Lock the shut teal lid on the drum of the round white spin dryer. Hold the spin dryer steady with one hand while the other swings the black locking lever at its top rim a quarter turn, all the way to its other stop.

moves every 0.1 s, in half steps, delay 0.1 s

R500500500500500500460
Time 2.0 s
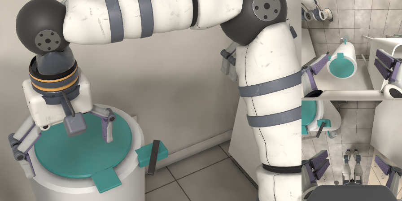C541 R560629428500600500588500547120e627578434 L470617353500600500412500453120e536561367

R491506504502498504460 L500512504500502500500e498508508
R475516511507494511460 L497528512500506500500e496516519
R456528518513490517500 L498548527500512500500
R440538522516486524460 L501562540500516500500
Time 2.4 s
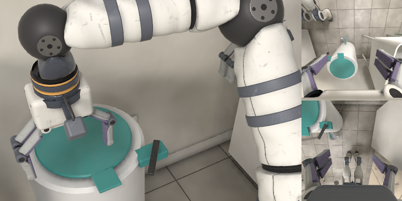C541 R556631430496600503587502549100e626579434 L469620354500600500411500455120e535563369

R428546527519484527460 L512574554500518500500
R420554532518484529460 L519578565500518500500
R415558533519484530460 L527578572500518500500e528532542
R415558533519484530460 L532574575500518500500e533534543
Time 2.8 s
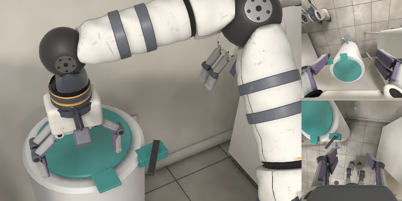C541 R542641436478597513580510559080e623584435 L472635366500600500406500467120e537567375

R415558533519482530460 L538572576502518501500e536534540
R415560533519482530460 L540570577502518501500
R416562531521484531460 L543568577502518501500
R419562531521484531500 L544566578500518500500
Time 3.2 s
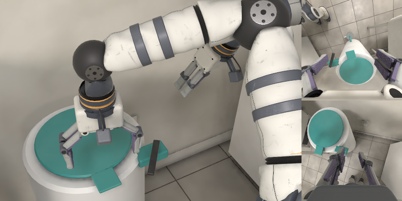C541 R525653442459588521570516569040e616592436 L479650381500600499402500479120e544574383

R419562531519484530500 L548564575501518498500e528516515
R420564532519484530500 L550566576501518498500e517502503
R421568530518482532500 L551566575503518499500e508496498
R425572528520482533500 L553566571503520499500e504500500
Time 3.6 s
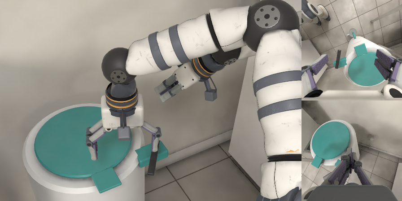C541 R509666448440576527559519579000e610604436 L489664396500600499400500492120e550578387

R432570527521484531500 L550566565503520499500e501508505
R440568522521484531500 L547566554502518501500e499514509
R453562516520484528500 L539560540502516501500e494510506
R468556511517486526500 L532550528503516499500e487506502
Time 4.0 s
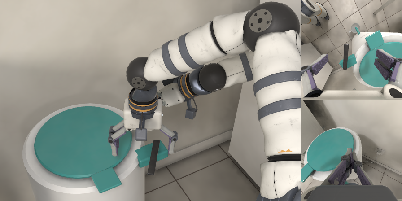C541 R496679453424558527546519587000e603620433 L499677408500600499400500504120e551580388

R480544507514488523500 L523540516503514499500e481504500
R490534506510492518500 L516532508501510498500e484502500
R497522505507494511500 L511520502500506500500e487500499
R499512502 Le494498499
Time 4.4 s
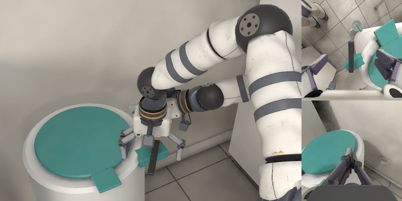C541 R492687454415546526536516592000e603636430 L504685411500600499401500513120e548582389

hold
hold
hold
R500504500
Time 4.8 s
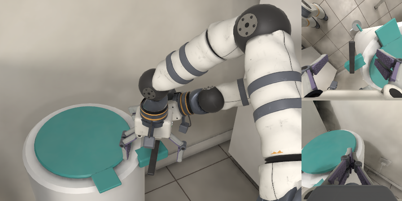C541 R492688455414544525535516592000e604639429 L504686411500600500401500514120e547582389

R502516501502502501500
R502526501
R502530501
R502524501
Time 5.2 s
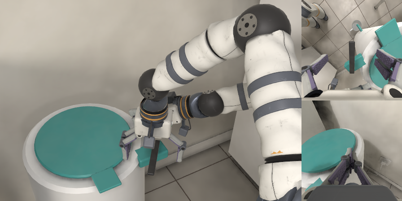C541 R492692455414544526536515592000e604641428 L504686411500600500401500514120e547582389

R502518501
R502516501
hold
hold
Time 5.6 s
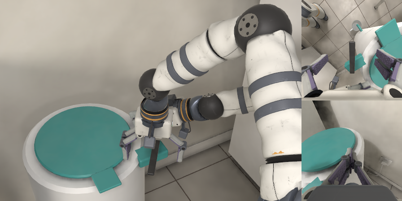C541 R492693455413543526536515592000e603644426 L504686411500600500401500514120e547581389

L498516492500500500460
R500518500 L498528485503502499460e470494491
R500516500 L498526485503502499460e465492488
R500514500 L498514492e476492490
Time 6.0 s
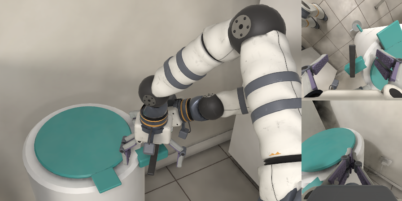C541 R492693455413542526536516592000e603644426 L504689409500600501401500514115e545582388

R500512500 L498506499500500500460e490498497
L497502501498502499460e494498499
L492502502498510499460e486498496
L485500505500520500460
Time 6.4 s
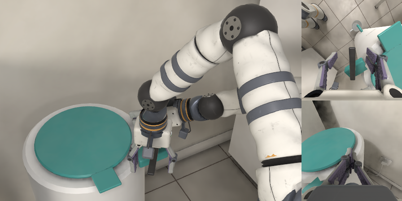C541 R492693455414543526536515592000e603644426 L504690408500600500401500516080e541581387

L477502507500530500460
L472500509500538500460
L471500510500542500469
L468500514502542501500
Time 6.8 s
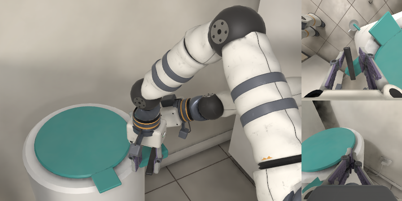C541 R492693455414543526536515592000e603644426 L499690409501600500407501537040e536581386

L469500517502542501500
L472500520502542501500
L475500522501542503500
L478500522502544501500
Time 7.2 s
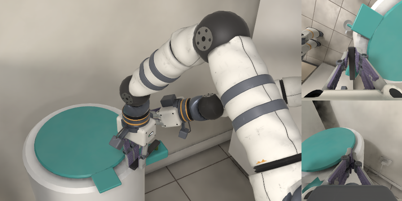C541 R492693455414543527536515592000e603644426 L493690412500600500421500562018e530583385

L481500524500544500495
L483500525500544500500
L485500526500546500500
L486500527503546499500
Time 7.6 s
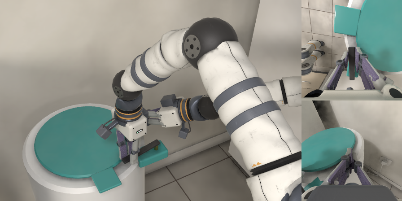C541 R492693455414543526536515592000e603644426 L489690417500600500442500582018e526586385

L490500529503546499500
L491500530503544499500e487516502
L493500531501544498500e492520505
L498500531501546498500
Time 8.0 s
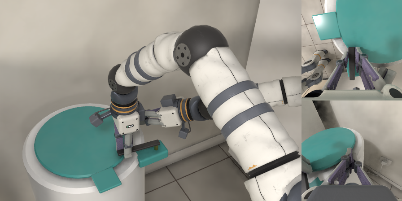C541 R492693455414543526536515592000e603644427 L486690423500600500469500595018e523589385

L499500532501546498500
L502500532503544499500
L504500528501540498500
L506500525501534498500
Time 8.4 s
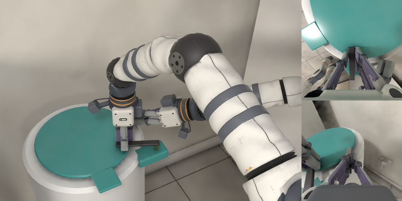C541 R492693455414543526536515592000e604644427 L485690429499600500497500600018e521594386

L508500519501528498500
L507500516501522498500
L507500511501516498500
L508500507499512497500
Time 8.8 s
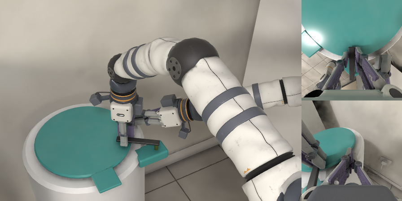C541 R492693455414543526536515592000e604644427 L485690432499600501514500599018e520597387

hold
hold
L507500504501506498500
hold
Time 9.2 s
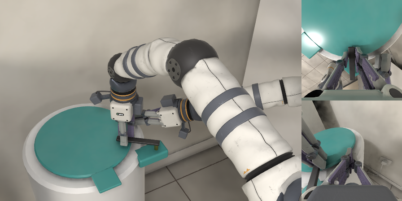C541 R492693455414543527536515592000e604644427 L485690432499600500516500599018e520597387

hold
hold
hold
hold
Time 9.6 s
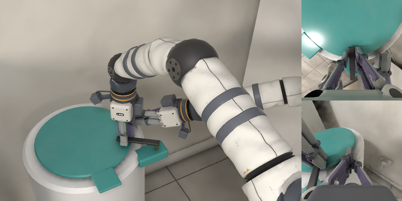C541 R492693455414543527536515592000e603644427 L485690432499600500517500599019e520597387

hold
hold
hold
hold
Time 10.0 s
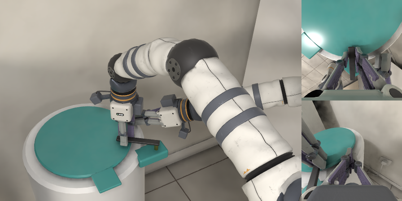C541 R492693455414543527536515592000e603644427 L485690432499600500517500599019e520597387

hold
hold
hold
hold
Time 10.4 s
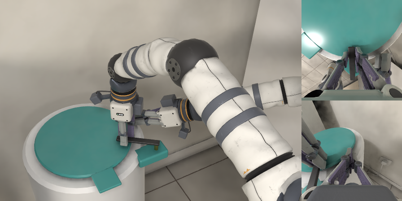C541 R492693455414543527536515592000e603644427 L485690432499600500517500599019e520597387

hold
hold
hold
hold
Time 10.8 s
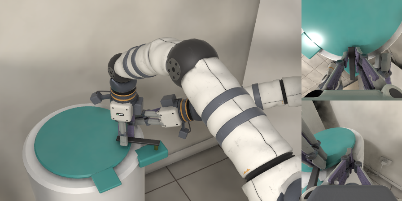C541 R492693455414543527536515592000e603644427 L485690432499600500517500599019e520597387

hold
hold
hold
hold
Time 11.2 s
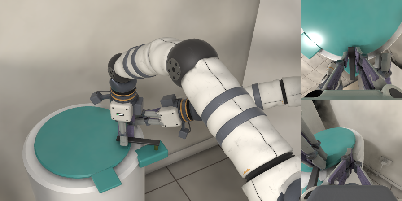C541 R492693455414543527536515592000e603644427 L485690432499600500517500599019e520597387

hold
hold
hold
hold
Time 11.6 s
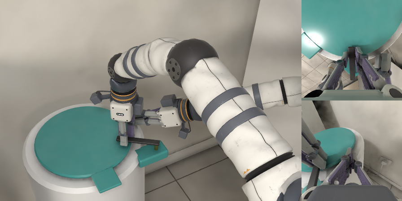C541 R492693455414543527536515592000e603644427 L485690432499600500517500599019e520597387

hold
hold
hold
hold
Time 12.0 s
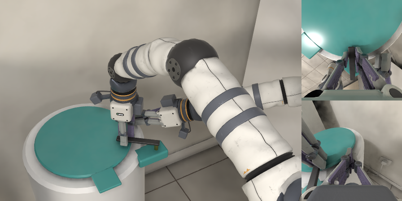C541 R492693455414543527536515592000e603644427 L485690432499600500517500599019e520597387

hold
hold
hold
hold
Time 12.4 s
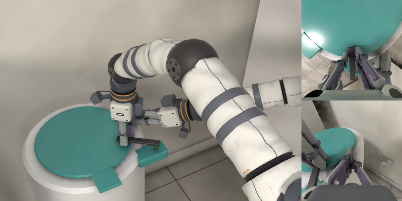C541 R492693455414543527536515592000e603644427 L485690432499600500517500599019e520597387

hold
hold
hold
hold
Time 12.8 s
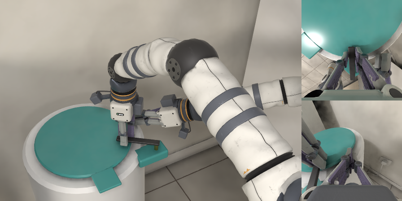C541 R492693455414543527536515592000e603644427 L485690432499600500517500599019e520597387

hold
hold
hold
hold
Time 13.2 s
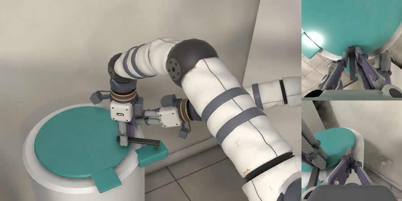C541 R492693455414543527536515592000e603644427 L485690432499600500517500599019e520597387

hold
hold
hold
hold
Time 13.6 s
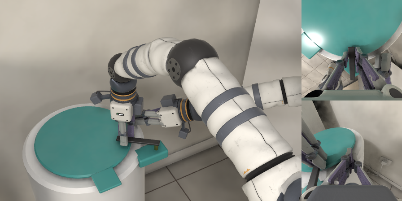C541 R492693455414543527536515592000e603644427 L485690432499600500517500599019e520597387

hold
hold
hold
hold
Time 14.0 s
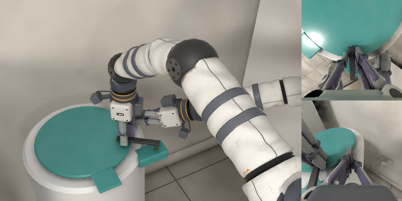C541 R492693455414543527536515592000e603644427 L485690432499600500517500599019e520597387

hold
hold
L499502502500500500500
hold
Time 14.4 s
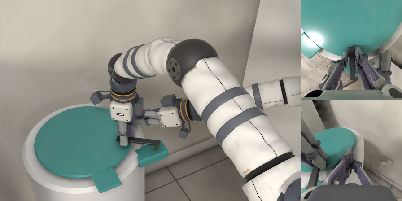C541 R492693455414543527536515592000e603644427 L485690432499600500517500599019e520597387

hold
hold
L499502502500500500500
hold
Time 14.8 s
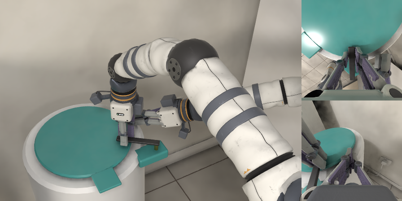C541 R492693455414543527536515592000e603644427 L485690432499600500516500599018e520597387

hold
hold
R517494522499500497540 L502500501501504498540
R538474541499500497540 L505500503501506498540
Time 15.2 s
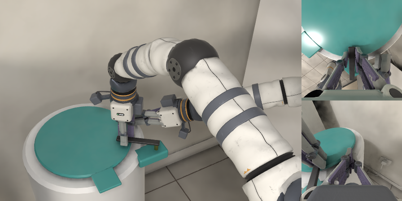C541 R492693455414543526536515592000e603644427 L485690432499600500515500599018e520597387

R560454555500500500540 L505498503501506498540
R575448550500500500540 L505496503501504498540
R580448541500500500540 L504494500500502500540
R579446528498500499540 L501490498498502499540
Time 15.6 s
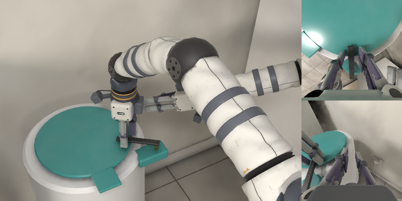C541 R505685464414543527537515592033e615637438 L486689433500600501516499599051e520596386

R572446515498498499540 L499470497498502499540
R564448506498498499540e574462532 L496446495500500500540
R557452499500498500540e563470524 L489424479500500500524
R546458493500500500527e551470516 L479414462
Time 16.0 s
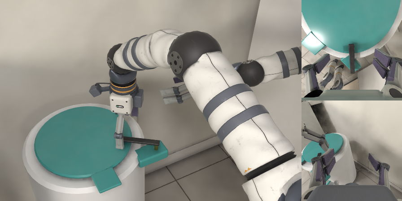C541 R519674467414544527536515592096e631628447 L485682432500600501517500599116e521592385

R535464493 L470416449
R526474492 L469428447
R517482494 L475446457
R500500500 L510520518500500500500
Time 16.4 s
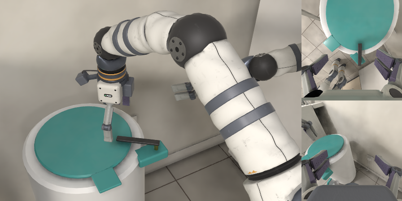C541 R524669466414543527537515592120e638624449 L480666423500600501517499598120e520580377

L517540531
hold
hold
hold
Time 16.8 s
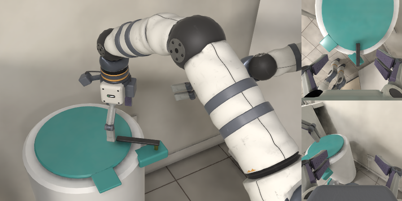C541 R524669466414544527536515592120e638624449 L482670426500600501517499599120e520581379

hold
hold
hold
hold
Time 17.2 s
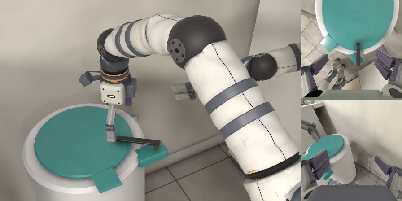C541 R524669466414544527536515592120e638624449 L482670426500600501517499598120e520581379

hold
hold
hold
hold
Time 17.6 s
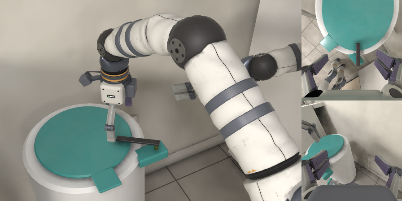C541 R524669466414544527536515592120e638624449 L482670426500600501517499599120e520581379

hold
hold
hold
hold
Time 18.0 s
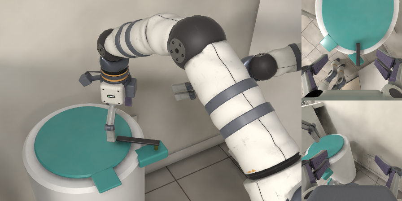C541 R524669466414544527536515592120e638624449 L482670426500600501517499599120e520581379

hold
hold
hold
hold
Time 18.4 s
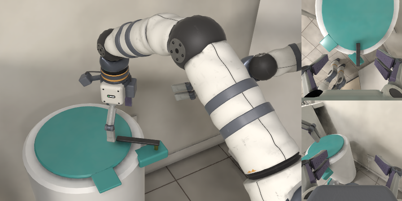C541 R524669466414544527536515592120e638624449 L482670426500600501517499599120e520581379

hold
hold
hold
hold
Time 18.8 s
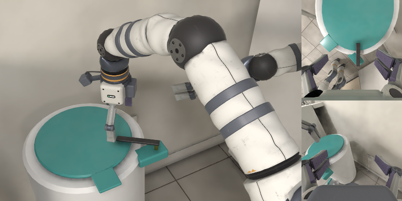C541 R524669466414544527536515592120e638624449 L482670426500600501517499598120e520581379

hold
hold
hold
hold
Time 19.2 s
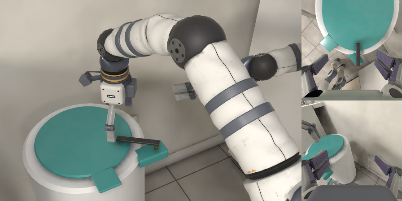C541 R524669466414544527536515592120e638624449 L482670426500600501517499598120e520581379

hold
hold
hold
hold
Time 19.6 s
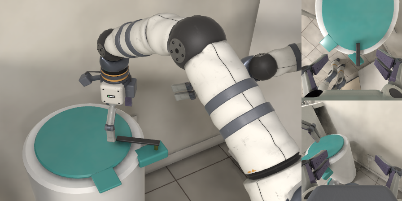C541 R524669466414544527536515592120e638624449 L482670426500600501517499598120e520581379

hold
hold
hold
hold
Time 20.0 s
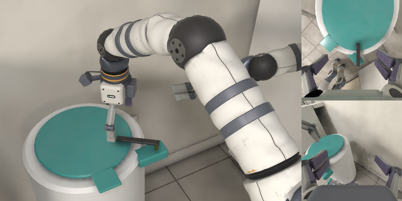C541 R524669466414544527536515592120e638624449 L482670426500600501517499599120e520581379

hold
hold
hold
hold
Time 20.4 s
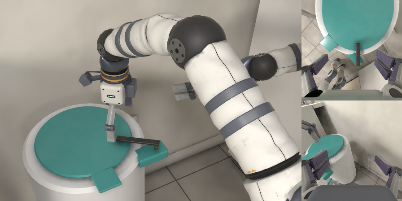C541 R524669466414544527536515592120e638624449 L482670426500600501517499599120e520581379

hold
hold
hold
hold
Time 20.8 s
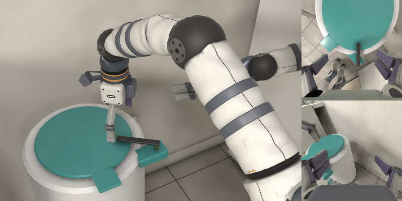C541 R524669466414544527536515592120e638624449 L482670426500600501517499599120e520581379

hold
hold
hold
hold
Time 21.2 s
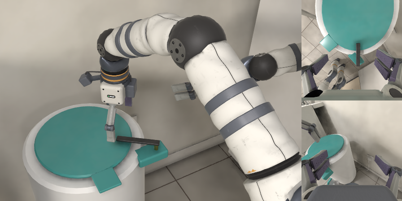C541 R524669466414544527536515592120e638624449 L482670426500600501517499599120e520581379

hold
hold
hold
hold
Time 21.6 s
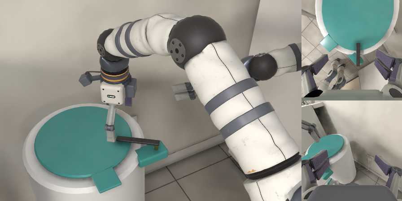C541 R524669466414544527536515592120e638624449 L482670426500600501517499599120e520581379

hold
hold
hold
hold
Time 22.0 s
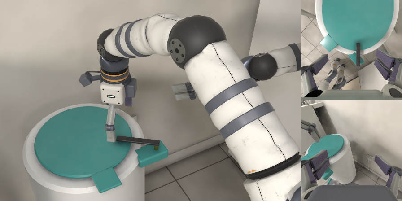C541 R524669466414544527536515592120e638624449 L482670426500600501517499599120e520581379

hold
hold
hold
hold
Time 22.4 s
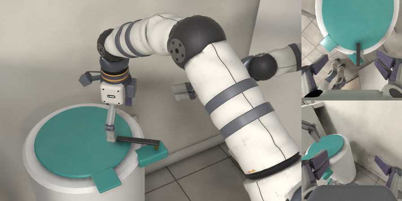C541 R524669466414544527536515592120e638624449 L482670426500600501517499599120e520581379

hold
hold
hold
hold
